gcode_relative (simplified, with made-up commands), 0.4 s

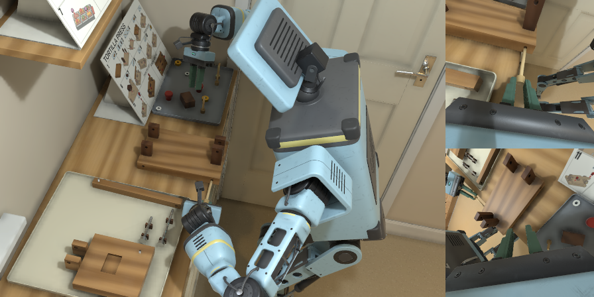R 456 -228 192, -3 48 -87, 76 -56 -34, 25. L 331 142 25, 0 -79 -61, -100 0 -1, 17. Base. Camera 220 1237 1380, 5 -71 -71, -98 -18 10

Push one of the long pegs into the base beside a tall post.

T2 G91 G1 X0.7 Y-8.2 Z-1.0 A0.0 B0.0 C0.0 S0.0
